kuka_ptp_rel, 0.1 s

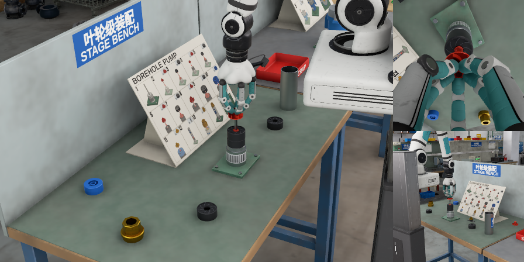R joints 3 23 142 5 14 -93, 383 -9 193, 3 2 -100, 8 100 2, 11, tips 0 -13 146, 13 -4 146, 8 11 147, -8 11 147, -12 -4 147. Torso joints 867. Base. Camera 9 1422 951, 29 -82 -49, -95 -30 -5

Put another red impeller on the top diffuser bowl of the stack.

PTP_REL {A1 -0.07, A2 2.25, A3 -0.41, A4 1.04, A5 -1.83, A6 -0.99}
GRIP(0.0)
